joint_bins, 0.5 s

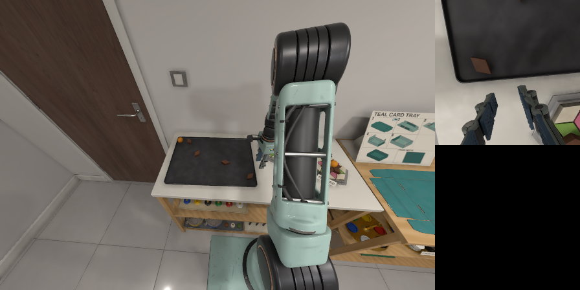R joints -8 34 -19 113 17 35 57, 474 -60 88, 1 -1 -100, 98 20 0, 38. Torso joints 438. Base. Camera -1 140 714, 68 4 -73, 6 -100 0

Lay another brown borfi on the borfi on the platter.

112 119 137 162 130 100 131 70 128 128 128 128
